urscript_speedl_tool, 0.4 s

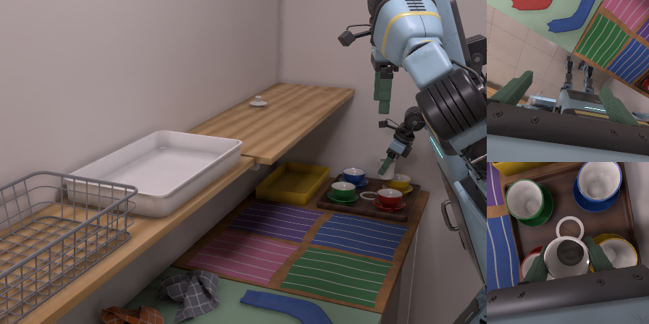R 491 717 2003, -40 90 16, 38 1 92, 55. L 292 300 1260, 0 100 0, 12 0 99, 110. Base. Camera 842, 0 33 94, 100 0 0

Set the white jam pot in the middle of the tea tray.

speedl(in_tool([-0.010, 0.003, 0.013, 0.00, 0.00, 0.00]), a=5) # right
rq_move(143) # right
speedl(in_tool([0.000, 0.000, 0.000, 0.00, 0.00, 0.00]), a=5) # left
rq_move(0) # left
set_base([0.000, 0.000, 0.000])
